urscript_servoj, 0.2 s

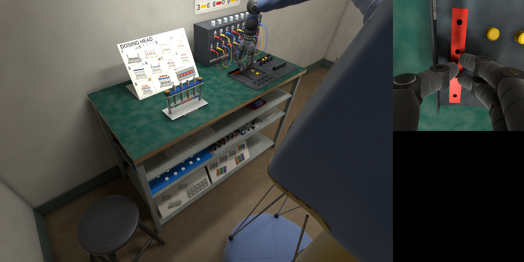R joints 106 58 -124 92 -67 11 -54, 766 -525 838, 0 7 -100, -100 6 0, 0, tips 0 -11 177, 15 10 178, -15 10 178. Torso joints 671. Base. Camera 26 554 1474, 54 -49 -68, -67 -74 -1
servoj([1.8485, 1.0162, -2.1648, 1.6019, -1.1704, 0.1877, -0.9377])
rq_move(255)
set_thumb([0.000, -0.011, 0.177])
set_index([0.015, 0.010, 0.178])
set_middle([-0.015, 0.010, 0.178])
set_torso([0.671])
set_base([0.000, 0.000, 0.0000])

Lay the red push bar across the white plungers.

servoj([1.8592, 1.0186, -2.1597, 1.6091, -1.1821, 0.1899, -0.9341])
rq_move(254)
set_thumb([0.000, 0.000, 0.172])
set_index([0.015, 0.003, 0.175])
set_middle([-0.015, 0.002, 0.175])
set_base([0.000, 0.000, 0.0003])
